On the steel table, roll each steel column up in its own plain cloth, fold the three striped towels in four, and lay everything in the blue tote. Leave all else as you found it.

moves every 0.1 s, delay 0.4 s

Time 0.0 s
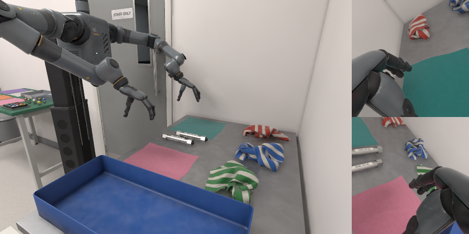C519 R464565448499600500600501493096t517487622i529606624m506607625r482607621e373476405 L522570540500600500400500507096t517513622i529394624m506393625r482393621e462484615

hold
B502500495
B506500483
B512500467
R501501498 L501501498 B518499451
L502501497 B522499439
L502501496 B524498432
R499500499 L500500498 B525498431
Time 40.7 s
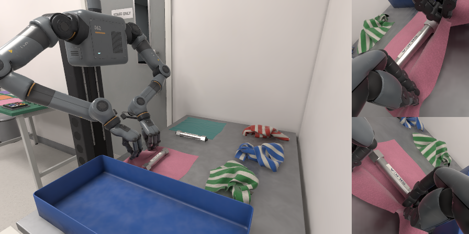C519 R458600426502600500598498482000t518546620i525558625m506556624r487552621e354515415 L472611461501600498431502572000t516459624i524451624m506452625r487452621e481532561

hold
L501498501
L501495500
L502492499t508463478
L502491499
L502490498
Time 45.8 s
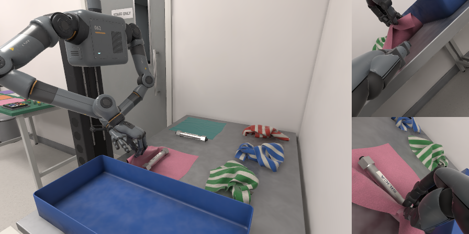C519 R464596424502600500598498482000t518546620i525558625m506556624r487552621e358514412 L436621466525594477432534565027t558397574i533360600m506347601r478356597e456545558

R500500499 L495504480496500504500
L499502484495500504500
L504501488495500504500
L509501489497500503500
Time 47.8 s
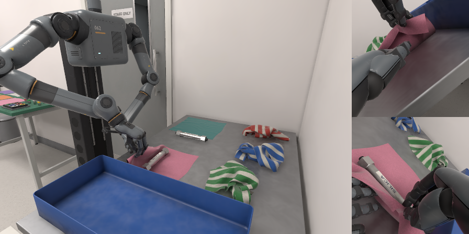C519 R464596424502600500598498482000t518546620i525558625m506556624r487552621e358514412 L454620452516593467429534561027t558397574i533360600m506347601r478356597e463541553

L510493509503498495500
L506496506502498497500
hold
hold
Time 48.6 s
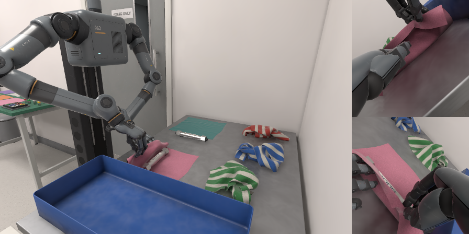C519 R464596423502600500598498482000t518546620i525558625m506556624r487552621e358514412 L461616458529593476429537560027t558397574i533360600m506347601r478356597e467540556

hold
hold
hold
hold
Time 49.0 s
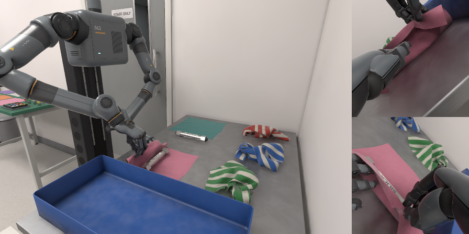C519 R464596423502600500598498482000t518546620i525558625m506556624r487552621e358514412 L461616458529593476429537560027t558397574i533360600m506347601r478356597e467540556

R503498499 L505498504
R506497497 L509496508500499500500
R508497496 L511496509500498500500
R509498496 L511497507
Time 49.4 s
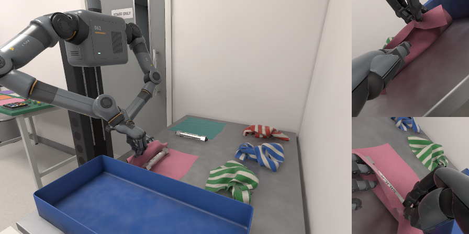C519 R464596423502600500598498482000t518546620i525558625m506556624r487552621e358514412 L461616458529593476429537560027t558397574i533360600m506347601r478356597e467540556

R509498495 L510498503500498500500
R509499495 L510499500
R510501495500500502500 L510500497
R511501494501500503500 L510500496
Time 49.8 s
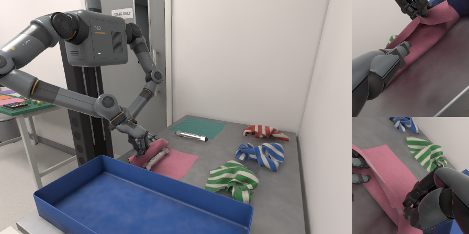C519 R467595422502600500598498482000t518546620i525558625m506556624r487552621e361514411 L465614462529593477428537559027t558397574i533360600m506347601r478356597e469539560

R512502493501500504500 L511501494
R512504494501500504500 L512502493e504497493
R512505494501500504500 L512502493e504497493
R512505494500500504500 L513502493e503497494
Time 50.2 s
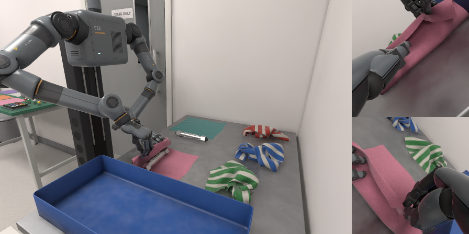C519 R471595420500600500598500482000t518546620i525558625m506556624r487552621e364514410 L469614461529593477427537558027t558397574i533360600m506347601r478356597e470539560

R511505494500500504500 L512503493e502498494
R510506495501500504500 L512503493500500501500e502498493
R510507496501500505500 L512503491501500501500
R510507495501500505500 L512504491501500501500
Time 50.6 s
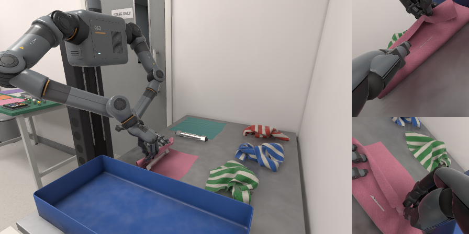C519 R476597417494600501598506482000t518546620i525558625m506556624r487552621e371514408 L474615458529593477427537558027t558397574i533360600m506347601r478356597e472538558

R509508495501500504500 L511506491501500501500
R508508496500500504500 L510505491501500501500
R505505498 L506502494500500501500
hold
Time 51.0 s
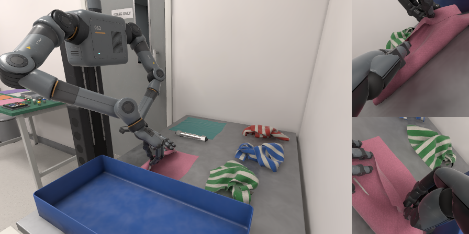C519 R481600415487599503597514482000t518546620i525558625m506556624r487552621e381514408 L480617454528593478427536558027t558397574i533360600m506347601r478356597e472537554

hold
L500500500
hold
L500500500
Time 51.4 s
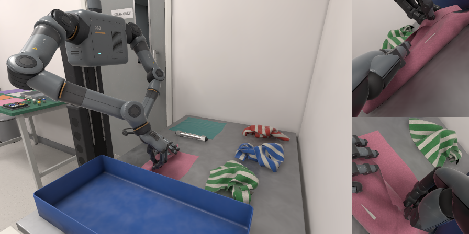C519 R483603413483598503597517482000t518546620i525558625m506556624r487552621e385515408 L483619452527594479426534558027t558397574i533360600m506347601r478356597e472536551

hold
hold
R501503500
R502505499
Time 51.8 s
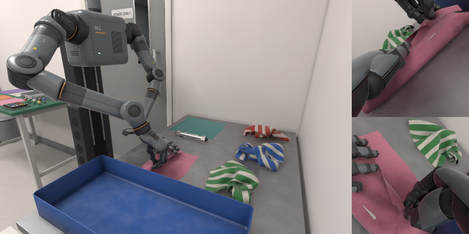C519 R483603413483599503597517482000t518546620i525558625m506556624r487552621e385515408 L483619452527594479426534558027t558397574i533360600m506347601r478356597e472536551

R503505499
R503504498
R502502499t501509496i499488496m500496498r500501500
R502500499t500497501i500496499m500501500r499506500
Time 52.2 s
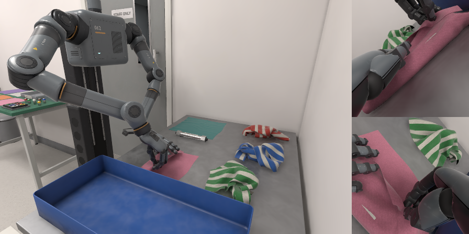C519 R483604413483599503597517482000t518546620i525558625m506556624r487552621e386516409 L483618452527594479426534558027t558397574i533360600m506347601r478356597e472536551

R502499499t499488503i500501500m500504501r499508500
R502499498t499487503i500502500
Rt499484503i501506500m500507501r499507500
R501500499t500494501i500503500m500503500r500503500
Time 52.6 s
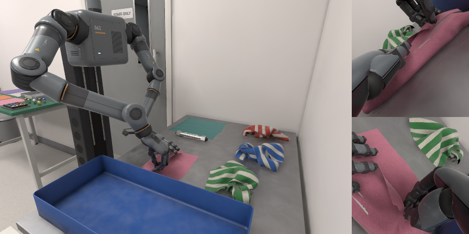C519 R484605413483599503597517482000t518546620i525558625m506556624r487552621e387516409 L483619452527594479426534558027t558397574i533360600m506347601r478356597e472536551

R501499499t500494500i501506500m500506500r499506500
R500498499t500499500i500502500m500502500r500502500
R499496499500500499500t500494500i501506500m500506500r499506500
R499494499500501498500t500498500i500502500m500502500r500502500
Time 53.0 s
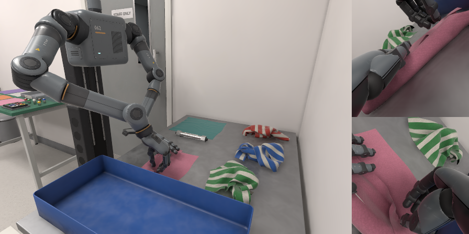C519 R485605412483599503597517482015t517530624i525562625m506562625r486562621e388516409 L483619452527594479426534558027t558397574i533360600m506347601r478356597e472536551

R498491500500502497500t500494500i501507500m500507500r499507500
R497488500499502497500t500499500i500502500m500502500r500502500e491494496
R497484500499502497500t500493500i501506500m500506500r499506500
R497482501500502497500t500498500i500501500m500501500r500501500
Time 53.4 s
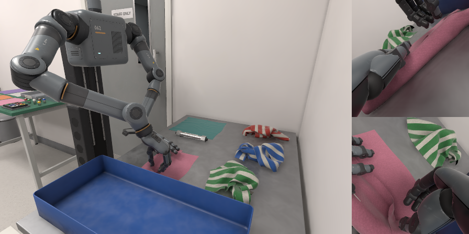C519 R485603412485599503597516482024t517526624i525567625m506567625r486567621e386516409 L483619452527594479426534558027t558397574i533360600m506347601r478356597e472536551

R496480501500502497500t500493500i501506500m500506500r499506500
R495481501499501498500t500494500i501505500m500506500r499506500
R497488501
R499496500r500502500
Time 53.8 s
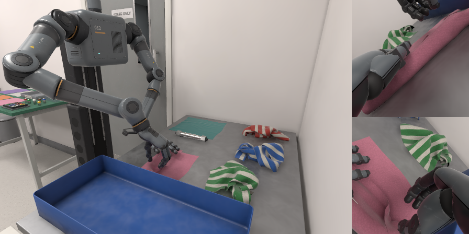C519 R484597412489599503597511479034t517522624i526572625m506572625r485572621e382513407 L483619452527594479426534558027t558397574i533360600m506347601r478356597e472536551

Ri500501500
hold
R499499500 L499500499
R497493496 L494497491497497499500
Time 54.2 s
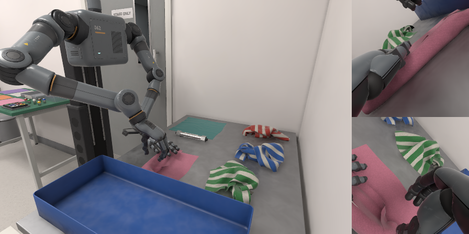C519 R482591412491600502597509478044t517516624i526577625m506577625r485578621e379511406 L483618452527594479426534558027t558397574i533360600m506347601r478356597e472536551

R495487491 L488494482494495498500
R494485490 L484494478493494498500
R494487490t500498500i500503500m500502500r500503500 L485497479493494498500
R495490491t500497500 L486500479494494499500
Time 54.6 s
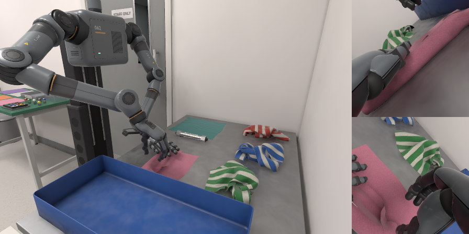C519 R482591412491600502597509478045t517516624i526577625m506578625r485578621e379511406 L483619451527594478426535558027t558397574i533360600m506347601r478356597e472536551

R495492491t500498500m500502500 L487501481494494499500
R496494493t500496500i500504500m500504500r500504500 L490501486495496500500
R496495494 L495501494498498500500
hold
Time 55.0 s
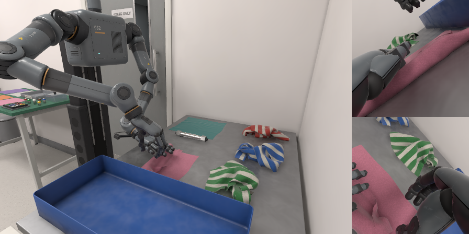C519 R480585407491600502597509478047t517515624i526579625m506579625r485579621e376506403 L477617442532590472422542547027t558397574i533360600m506347601r478356597e463538543

R500499499500501500500
hold
R500500500500500500500
hold
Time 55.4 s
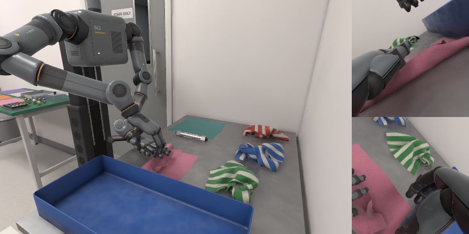C519 R478582404491600502597509478055t516511624i527583625m506583625r484583621e374503402 L474617437534589469420545540027t558397574i533360600m506347601r478356597e455538536

Le505501500
L500499500
Re499501497 Le507507504
R500499500e499503497 L500499500e509512506
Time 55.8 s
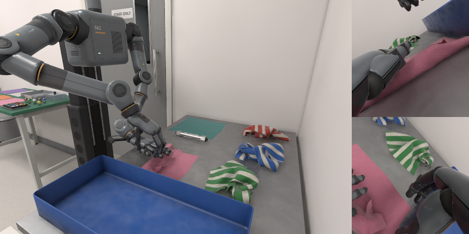C519 R478582404491600502597509477056t516511624i527583625m506583625r484583621e374503402 L474617437534589469420545540027t558397574i533360600m506347601r478356597e455538536

Re498505497 Le510515507
Re498505497 Le510515507
Re498507497 Le510517507
R500499500e498508497 Le510518507
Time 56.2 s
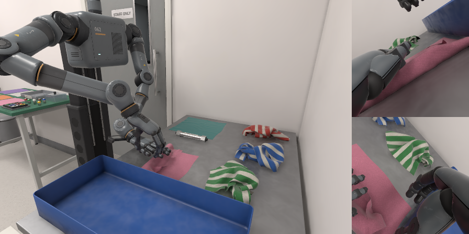C519 R478583404491600502597509477056t516511624i527583625m506583625r484583621e374503402 L474617437534589469420545540027t558397574i533360600m506347601r478356597e456539536

Re498508497 Le510519506
Re498508497 Le509519506
Re498508497 Le508519506
Re498508497 Le508519505
